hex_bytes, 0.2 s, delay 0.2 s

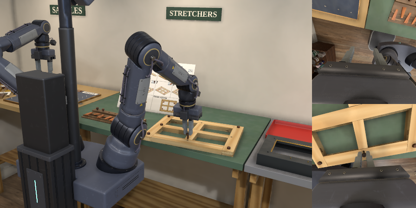R 147 498 1214, 9 99 13, 88 -1 -48, 13. L -546 320 1503, 0 100 0, 92 0 -39, 59. Base. Camera 560, 1 30 95, 100 -2 0

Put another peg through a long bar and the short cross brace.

7FF7F482984383980BFFF800800800800800800772800800800
